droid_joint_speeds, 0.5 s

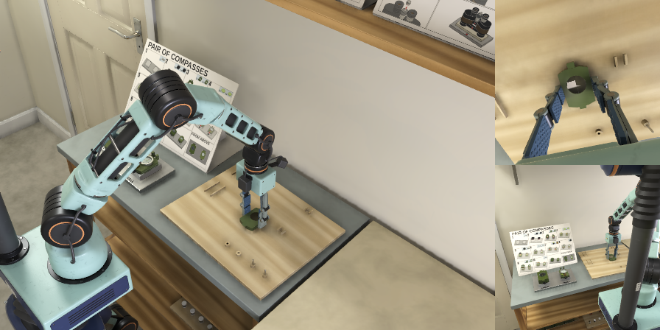R joints 33 36 26 105 -22 43 4, 502 -112 35, 0 0 -100, 0 -100 0, 51. Torso joints 352. Base. Camera -271 -859 1147, 53 54 -65, 72 -69 2

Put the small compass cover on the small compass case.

[0.04, -0.10, 0.05, -0.02, 0.07, 0.12, -0.05, 0.70, 0.000, 0.000, 0.000, 0.000]
